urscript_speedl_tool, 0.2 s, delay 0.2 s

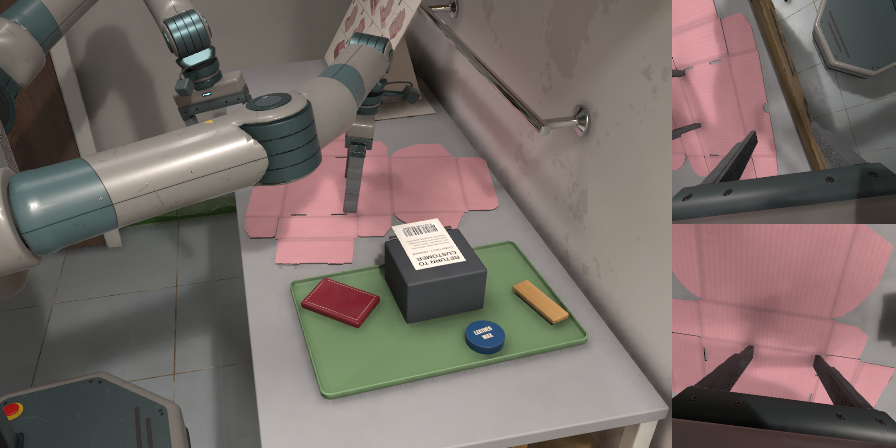R 1 656 1068, -14 99 0, -4 0 -100, 110. L -222 633 1160, 23 97 -1, -97 23 4, 100. Base. Camera 1412, -2 57 82, 100 4 0

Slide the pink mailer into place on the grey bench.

speedl(in_tool([-0.114, 0.022, 0.018, 0.00, 0.00, 0.00]), a=5) # right
rq_move(35) # right
speedl(in_tool([0.000, 0.003, 0.028, 0.00, 0.00, 0.00]), a=5) # left
rq_move(57) # left
set_base([0.000, 0.000, 0.00])
